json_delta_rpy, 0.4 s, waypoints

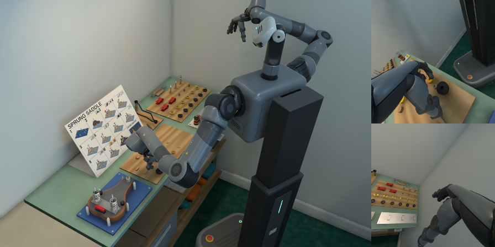R 551 -254 500, 0 0 -100, 100 0 0, 96, tips 17 -13 122, 29 106 123, 6 107 125, -18 107 121. L 315 367 41, -1 0 -100, -9 100 0, 29, tips 17 -15 108, 27 -77 109, 6 -44 75, -13 -40 66. Base. Camera -789 953 1287, 65 -44 -62, -54 -84 3

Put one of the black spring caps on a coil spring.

{"right": {"position": {"x": -0.2, "y": 0.3, "z": 1.0}}, "left": {"position": {"x": 0.6, "y": -2.8, "z": -6.0}, "rotation": {"roll": -0.1, "pitch": -0.2, "yaw": 0.1}, "thumb": {"thumb_x": 0.1, "thumb_y": 0.2, "thumb_z": 0.0}, "index": {"index_x": 0.4, "index_y": 0.0, "index_z": 0.0}, "middle": {"middle_x": 0.0, "middle_y": 0.0, "middle_z": 0.1}, "ring": {"ring_x": -0.1, "ring_y": 0.0, "ring_z": 0.1}}, "base": {"forward": 0.1, "left": 0.0, "turn_left": -0.1}}
